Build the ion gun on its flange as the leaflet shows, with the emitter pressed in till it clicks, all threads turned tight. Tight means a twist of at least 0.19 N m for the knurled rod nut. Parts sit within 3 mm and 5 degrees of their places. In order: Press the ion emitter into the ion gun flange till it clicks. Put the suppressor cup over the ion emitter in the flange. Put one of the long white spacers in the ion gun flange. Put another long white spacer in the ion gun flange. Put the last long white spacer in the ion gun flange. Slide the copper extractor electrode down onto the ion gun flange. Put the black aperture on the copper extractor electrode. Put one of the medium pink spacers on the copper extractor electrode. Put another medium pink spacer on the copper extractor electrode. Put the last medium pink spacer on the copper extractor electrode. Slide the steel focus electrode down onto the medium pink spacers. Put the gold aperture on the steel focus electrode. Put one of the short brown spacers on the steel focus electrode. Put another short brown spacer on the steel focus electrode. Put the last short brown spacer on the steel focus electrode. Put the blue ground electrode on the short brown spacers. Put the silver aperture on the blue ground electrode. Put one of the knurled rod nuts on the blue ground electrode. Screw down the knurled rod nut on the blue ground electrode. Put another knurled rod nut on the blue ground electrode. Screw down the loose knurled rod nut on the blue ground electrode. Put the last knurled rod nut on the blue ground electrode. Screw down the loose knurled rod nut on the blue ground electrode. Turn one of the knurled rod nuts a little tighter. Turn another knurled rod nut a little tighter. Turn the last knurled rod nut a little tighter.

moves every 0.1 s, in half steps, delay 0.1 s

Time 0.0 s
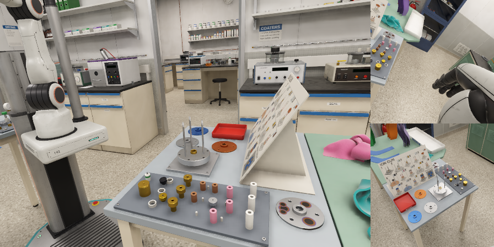C519 R370497366501600500576500435136t521485675i530648677m506649678r482650673l460647646e342446485

hold
B505502500
B516508500
R504500500 B530515501
B538520501
B539520500
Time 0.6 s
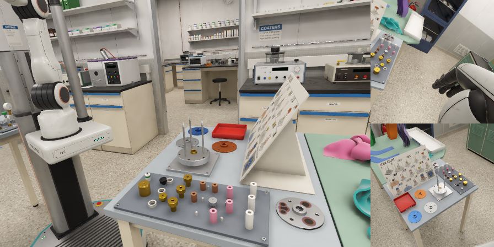C519 R379497363501600500576499435136t521484675i530648677m506649678r482650673l460647646e349446483

B532516500
B519509501
hold
hold
hold
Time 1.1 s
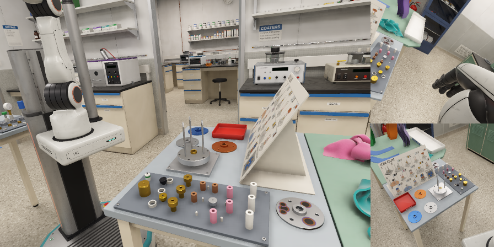C519 R393497360500600500577500436136t521484675i530649677m506649678r482650673l460647646e364446480

hold
hold
hold
hold
R500502500
R500512500e500514500
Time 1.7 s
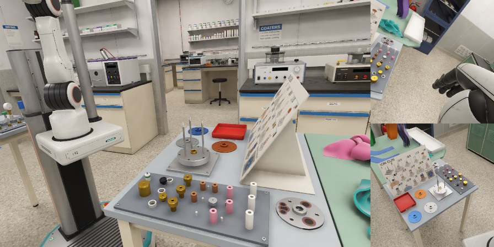C519 R392497360500600500576500436136t521484675i530649677m506649678r482650673l460647646e364446480

R500528502e500530500
R500542502e500540500
R500550500e500542502
R500548500e500542500
R500544502e500542500
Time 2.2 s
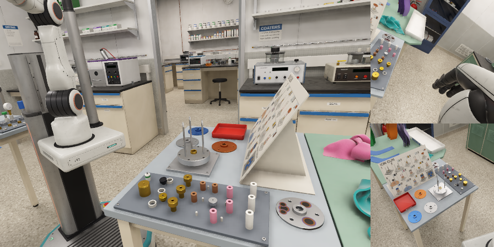C519 R392508360500600500576500436136t521484675i530648677m506649678r482650673l460647646e364454480

R500538502e500540500
R500538500e500540500
R500538500e500540500
R500540500e500540500
R500536500e500540500
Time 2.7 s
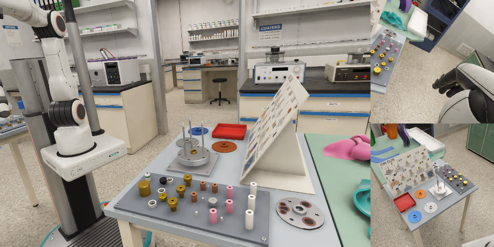C519 R392519360500600500576500436136t521484675i530649677m506649678r482650673l460647646e364465480

R500536500e500540500
R500534502e500540500
R500522502e500536500
hold
R498500500
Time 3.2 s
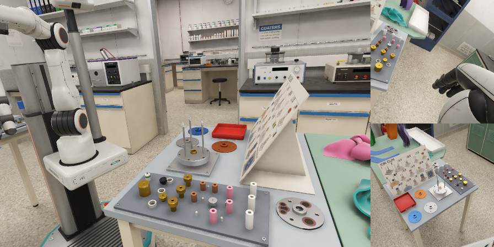C519 R392527360501600500576500436136t521484675i530649677m506649678r482650673l460647646e364476480

hold
hold
hold
R512508505500504500500t500503501i500497501m500496500r500496500l500497501
R525516512500508498500t500509501i500491501m500491500r500491500l500493504
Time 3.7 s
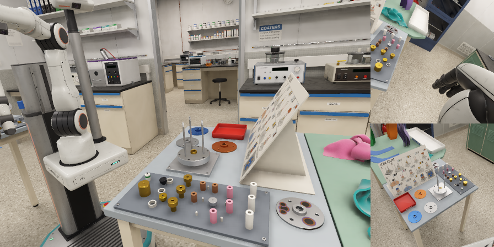C519 R392527360501600500576500435136t521484675i530648677m506649678r482650673l460647646e364476480

R537526519500514496500t500512501i500489501m500488500r500488500l500493504
R548532523500518496500t500511500i500489500m500488500r500488500
R552534524500518496500t500511500i500489500m500488500r500488500l501494503
R552534524498518496500t500512500i500489500m500488500r500488500l501492504
R550534523498518494500t500513500i500489500m500488500r500488500l500491504
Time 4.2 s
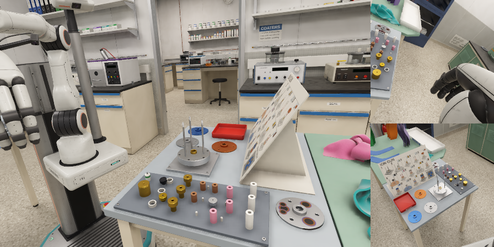C519 R404535366503600501566499425107t521502677i530630678m506630678r482631673l461637651e362477487

R552534524498520494500t500512500i500490500m500488500r500488500l500490503
R554536524498520494500t500511500i500489500m500488500r500488500l500489502
R552534524498518494500t500510500i500489500m500488500r500488500l500488500
R552534524500518494500t500510500i500489500m500488500r500488500l500489500
R554534526500518494500t500509500i500488500m500488500r500488500l500489500
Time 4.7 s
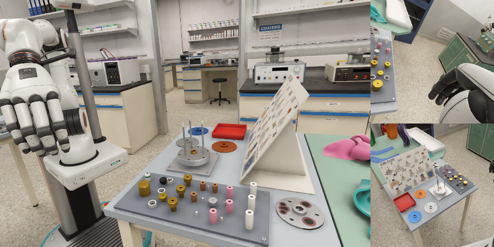C519 R419545372507600499550495413070t521520677i530612678m506611678r482611673l461617655e356479494

R552536526498518496500t500509500i500487500m500488500r500488500l500488500
R552536526498518494500t500509500i500487500m500488500r500488500l500489500
R554534524498518494500t500510500i500486500m500488500r500488500l500489500
R554534524498518494500t500510500i500493500m500495500r500495500l500488500
R554536524498518494500t500511500i500494500m500495500r500496500l500495500
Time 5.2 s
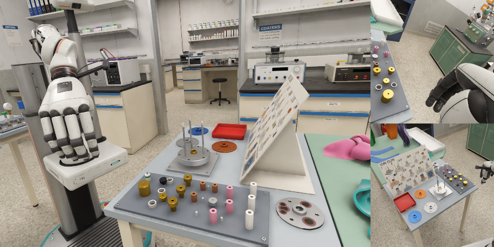C519 R434555378510599496533492406035t521535677i530591679m506591678r482591673l461599655e350479492

R552536524500518496500t500503499i500496499m500498499l500495500
R552536524500520496500t501513496i500490497m500494498
R552536526500520494500t500503500i500500499m500499500
R554538526498518494500t500506499i500498499m500499500
R552538524498518496500t501511497i500495499m500498499
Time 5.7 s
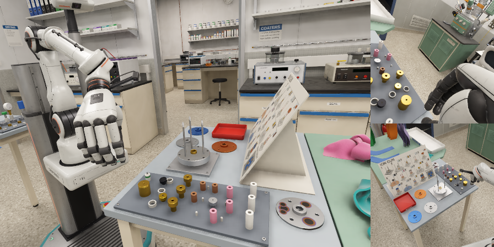C519 R448565384513599491515490402017t522547675i530585677m506587677r482589673l461592655e351477483

R548542523500518496500t500497501i500503501m500501501
R541542519500516496500t500502500i500501500m500499500
R527540512500510498500t499491503i500506502m500502501
R510534505
R500520502
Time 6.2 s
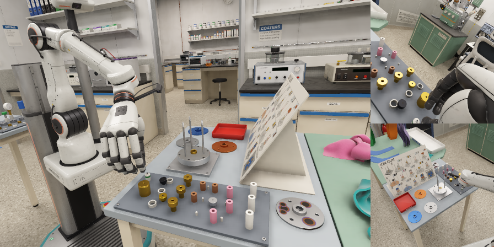C519 R459576389513598488501488401018t522548676i530586678m506587677r482589673l461592655e361476474

hold
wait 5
R498498500
hold
hold
hold
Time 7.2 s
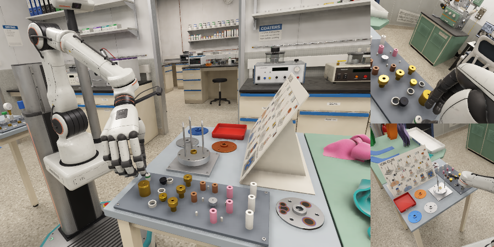C519 R459577389514598488501488401022t521545677i530588678m506588678r482589673l461592655e362476474

R502500502
R506500506500500498500
R511498507
R509498507
R504498504
hold
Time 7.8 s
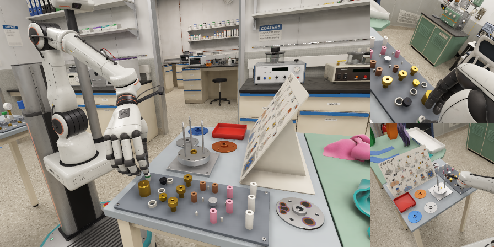C519 R461577390515598488501488401022t521545677i530588678m506588678r482589673l461592655e363476473

R500500500
hold
R498502500
R498512500
R498524500
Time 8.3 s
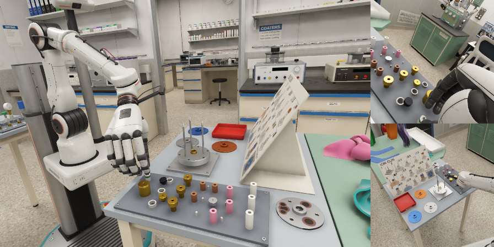C519 R461578391515598488501488401022t521545677i530588678m506588678r482589673l461592655e363476473

R500528500
R500524500
R498514500
hold
hold
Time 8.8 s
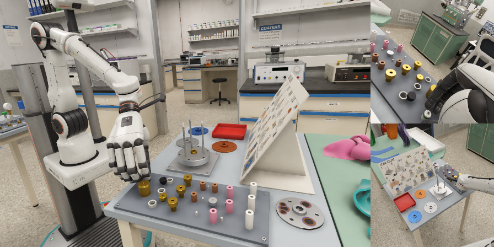C519 R462584391515598488501488401022t521545677i530588678m506588678r482589673l461592655e366476472

hold
Rt500506500i500494500m500495500r500495500l500494500
hold
Ri500494500m500495500r500495500l501494500
Rt500500499i500498500m500499500r500494500l501495500
Rt500505498i500496498r500494500l500495500
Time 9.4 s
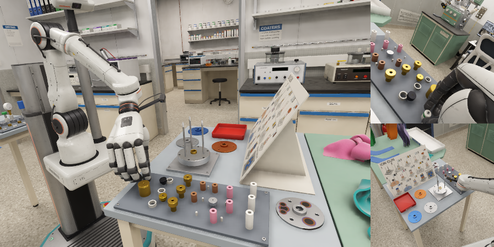C519 R461584391515598488501488401013t521549677i530583679m506583678r482584673l461586655e366476472

Rt501511497i500494497m500499499
Rt502515496i499492497m500497499
hold
Ri499490497m500498499r500499500l500499500
Ri500489497
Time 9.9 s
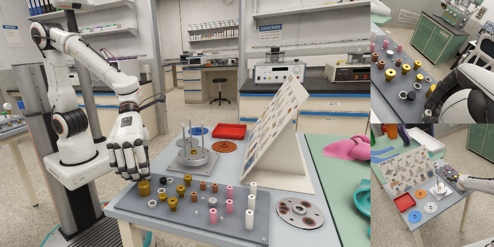C519 R461584391515598488501488401008t521552676i530583678m506580677r482578673l461581655e366476472

Rr500499500
hold
hold
R500482500
R504464502500498500500
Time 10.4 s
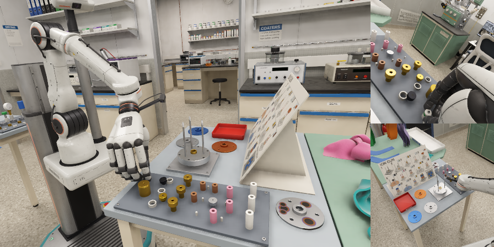C519 R461584391515598488501488401007t521552676i531583679m506579676r482577673l461580655e366476472

R519442515500488500500
R538424525500478500500t503512497i498488496m500499500r500499500l500499500
R549416535500472500500
R555414538502468500500
R557412538502466500500
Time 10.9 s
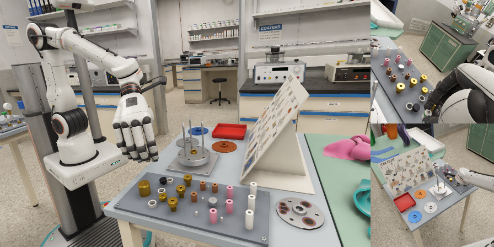C519 R469568396516598490515487402007t521552676i530583679m506579676r482576673l460579655e360476475

R557410538500466500500
R557414538500466498500
R559418540502466498500
R557434538502468498500
R555456536502468498500
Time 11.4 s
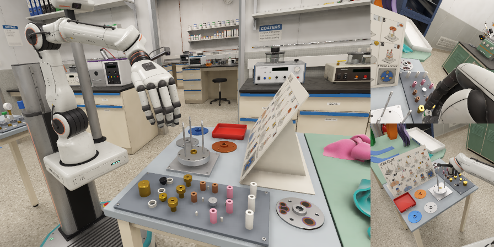C519 R485544407517598495545488412007t521552676i529583679m506578676r482576673l460579655e359476475

R548490533502472498500
R542520527502476498500
R525534518502484498500
R511534507
R502520502502498498500
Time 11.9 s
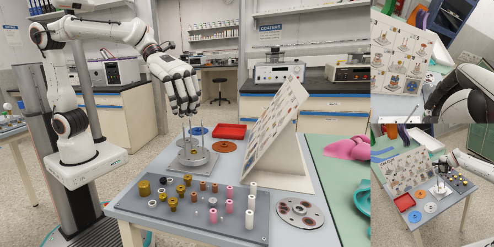C519 R497543415517598500565489425007t521552676i529583679m506578676r482576673l460579655e364476473

R498508500
R498498500500500498500
R498498500
hold
R498502500
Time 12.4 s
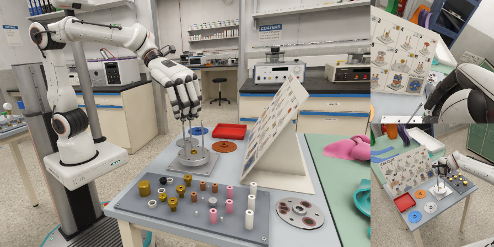C519 R498546416518598501566488425007t521552676i529583679m506578676r482576673l460579655e364476473

R498512502
R496524502
R496544502
R498558500
R498566500
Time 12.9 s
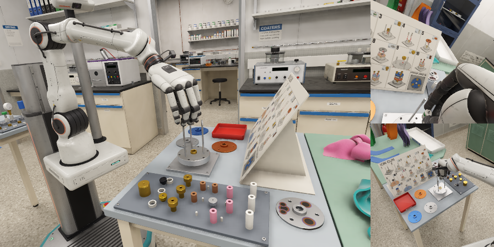C519 R498551416518598501565488425007t521552676i529583679m506578676r482576673l460579655e365476472

R498566500t504512496r500498499
R498566500
R498562500
R498548500
R496530500
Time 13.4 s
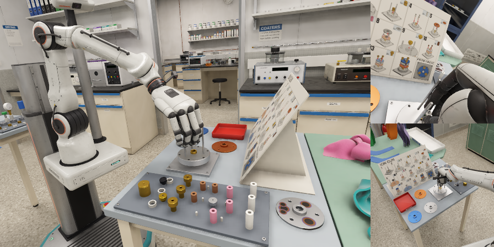C519 R498570416518598501566488425007t521552676i529583679m506578676r482576672l460579655e370476471

R498512500
hold
R498498500
hold
hold
R498502500
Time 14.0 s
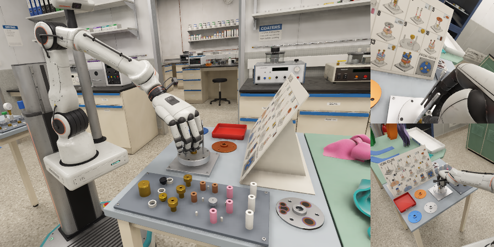C519 R498574416518598500565488425007t521552676i529583679m506578676r482575672l460579655e371476470

R498506500
R498508500
R498508500
hold
hold
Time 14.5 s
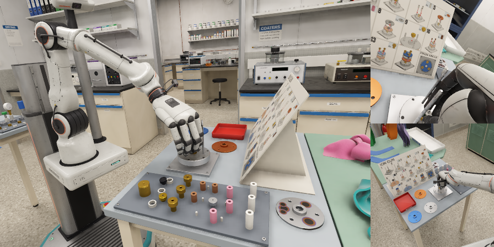C519 R498576416518598500565488425007t521552676i529583679m506578676r482575672l460579655e372476470

Rt504515495i500485495m500499500
Rt505526490i499480492m500496498r501498499
R498502502t506529488i499478491r501497499
Rt506530488i498477491m500496498l500499500
R496500502t506529489i498476491
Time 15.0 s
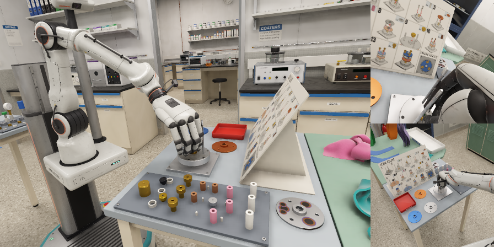C519 R498576416518598500565488425003t521554675i531583679m506575674r483576672l460579655e372476470

R498502502t506528489m500499500
R498504502i498475490
R498506502
R498510502
R498514502
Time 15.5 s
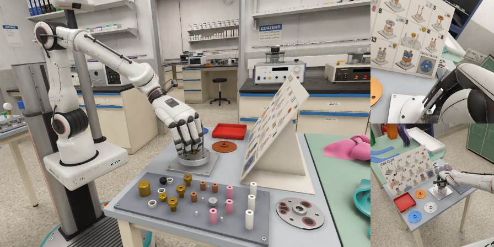C519 R498576416519598500566488426002t520555675i530584679m506573674r483576673l460578655e372476470

R496518502
R496522502t508527490r500496498
R498524502
Rt505529488i499478492
hold
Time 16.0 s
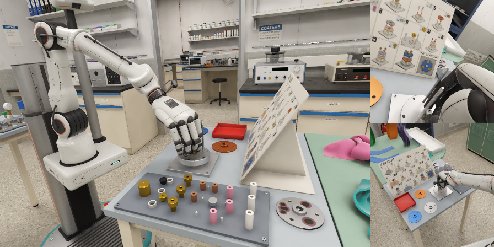C519 R498577416520598500566487426002t520555675i530584679m506573674r482576672l460578655e372476470

hold
R498516500
R498508500
R498500500
R498496500
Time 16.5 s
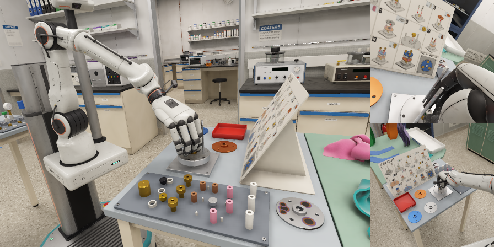C519 R498576416519598500565487425002t520556675i531584679m506573674r482577673l460578655e372476470

R500494500
hold
hold
Rt503515495i499489496r501498499
R500496500t501500500i500499500r500499500
R500498498t500499500i500501500m500501500r500501500l500501500
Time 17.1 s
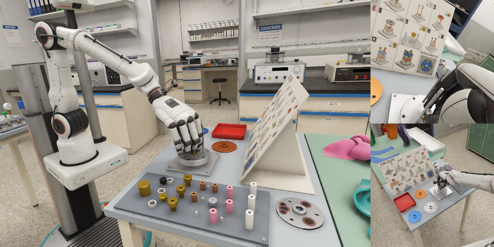C519 R498576416519598501565488425002t520556675i531584679m506573674r482577673l460578655e372476470

Rt500499500i500502500m500502500r500502500l500502500
R500500498t500499499i500503499m500503500r500503500l500503500
Rt501499499i500504500m500504500r500503500l500504500
R500500498t501495500i500506500m500508502r500509500l500509500
Rt502493501i500505500m500508503l500509500
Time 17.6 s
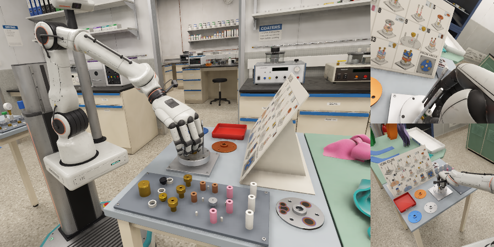C519 R498576416519598500565488425008t519552675i530585678m506577674r482580673l460581655e372476470

Rt501495502m500507503
Rt501498501i499501500m500504502
R498496500i499500500
R498484500m500501500
R498466500i500499500m500501500
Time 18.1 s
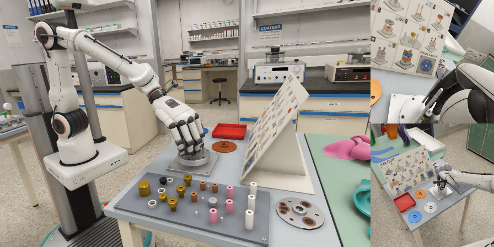C519 R498576416519598500565488425021t521546677i529589678m506586678r482588673l460590655e372476470

R500436500i501498500
R500408498
R498394500
R498392500t500497500i500503500m500503500r500503500l501503500
R494402494t500491500i500510500m500509500r500508500l501509500
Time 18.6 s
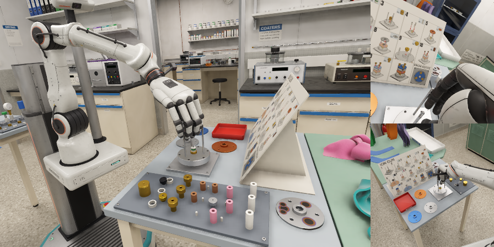C519 R498558416519598500565488425020t521546676i530587678m506587678r482588673l460590655e366476472

R489416487502500502500t500491500m500509500r500509500l500509500
R478444473
R467472460502498502500i500501500
R456508447504498504500
R450534439504500504500
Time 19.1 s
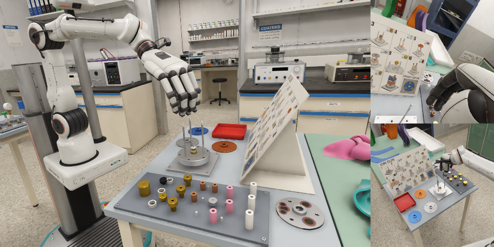C519 R493539411518598502566490426039t521537676i530597678m506596678r482598673l461600655e362476474

R445554432504500504500
R443558430504500504500
R443562430
R441562430502502504500
R441564428502502506500
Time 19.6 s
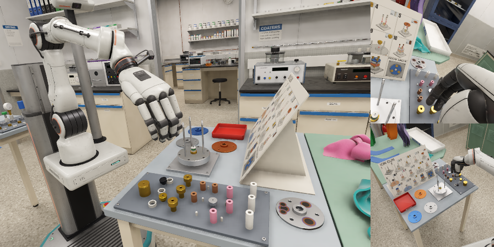C519 R479553393515599507567495426039t521536676i530597678m506597678r482598673l461600655e363476473

R441562430502500504500
R445560436502500504500
R454556445502500504500
R472548466
R487536487
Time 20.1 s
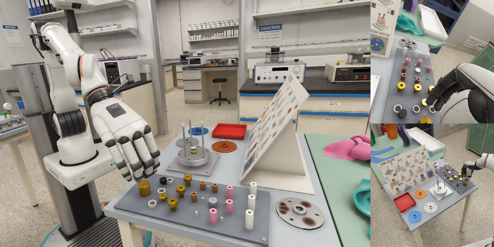C519 R464570376511599511568501426039t521536676i530597678m506597678r482598673l461600655e369476466

R496518498
hold
hold
hold
hold
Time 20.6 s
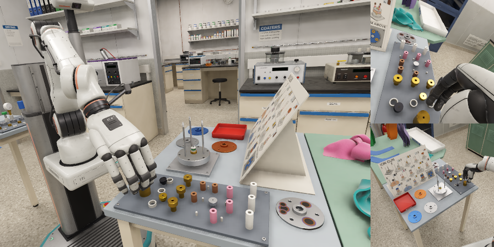C519 R463575374511599510567500426039t521536676i530597678m506597678r482598673l461600655e370477464

R498512500
R496524502
R496530502
R498524500500502500500
R498514500
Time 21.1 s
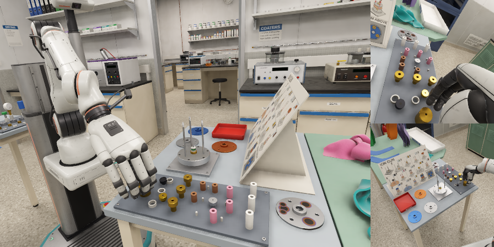C519 R463579374511599510568500426039t521536676i530597678m506597678r482598673l461600655e371477463

hold
hold
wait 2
Rt500506500i500494500m500495500r500494500l500494500
Rt500511500i500489500m500489500r500488500l500489500
Rt500503500i500498500m500499500r500494500l500495500
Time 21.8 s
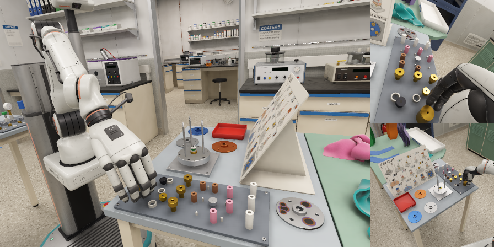C519 R463581374511599510567501426033t521540677i530593678m506594678r482594673l460596655e372477463

Rt501507498i499497498m500500499r501496500l501497500
Rt502514496i499494497m500500499
Rt502517495i499491497
Rt501514496m500497499
Ri500488497m500497499r500499500l500499500
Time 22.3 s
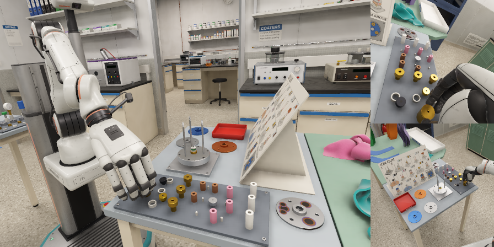C519 R463581374511599510567501426023t521546675i530593678m506589677r483588673l461591655e372477463

Rt502512497
Rl500499500
Rt503513497i499487497r500499500l500499500
R500492500
R500478500
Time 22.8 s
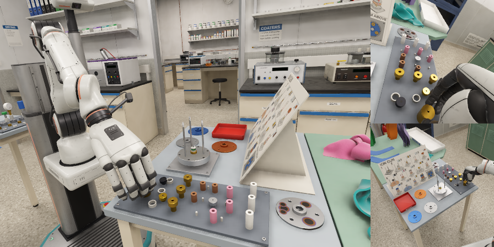C519 R463581374511599510567501426022t520547676i530592678m506587676r483587673l461590655e372477463

R507460512t503514496i499486496m500499500r500499500l500498500
R520444529500502500500
R533432542498504500500
R542426553500504500500
R546426561500506500500
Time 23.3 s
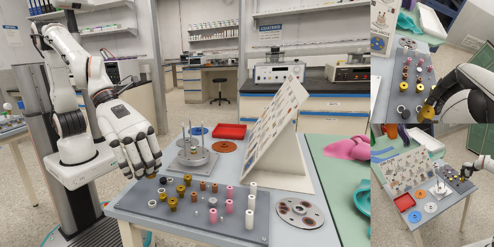C519 R468568380511599509565500424021t520547676i530593678m506586676r483586673l461588655e368476468

R548428561500506500500
R548428561502506500500
R548428559502504500500
R548430561502504500500
R551436565502506500500
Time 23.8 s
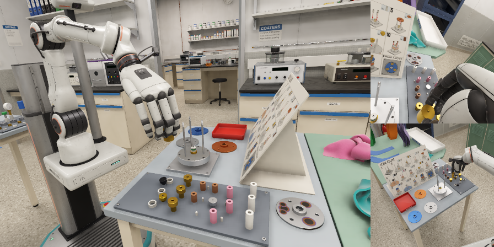C519 R481548397511599508560500420021t520547676i530593678m506586676r483586673l461587655e365476472

R553448566502506500500
R551468563500504500500
R544492555500504500500
R535518546502504500500
R522530531
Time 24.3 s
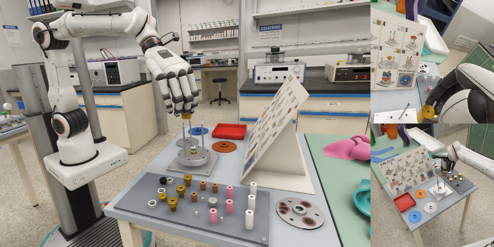C519 R495540413511599507555500416021t520547676i530593678m506586676r483586673l461587655e368476471

R509534515
R500522504
R498508500
hold
hold
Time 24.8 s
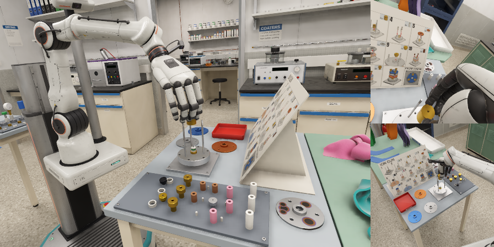C519 R497546416511599508555500416021t520547676i530593678m506586676r483586673l461587655e370476471

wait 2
R498514500
R500532500
R502554500
R498568500
R498576500
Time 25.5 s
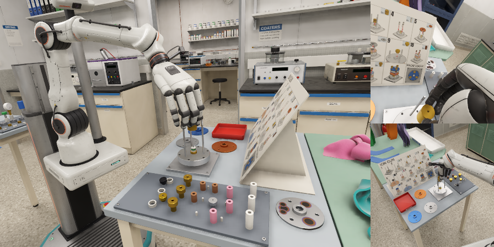C519 R498553416511599508555500416021t520547676i530593678m506586676r483586673l461587655e371476470

R498572500
R496556500
R496536500t504513496i499485496m500499500r500499500
R498516500
hold
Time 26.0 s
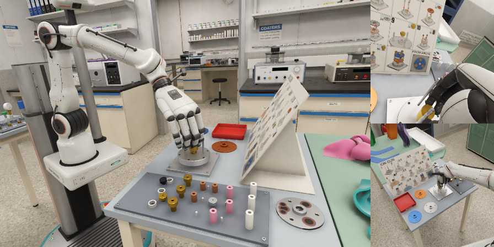C519 R498570416511599508555500416021t520547676i530593678m506586676r483585673l461587655e375477469

hold
hold
hold
R498500498
R498504498
R496508500
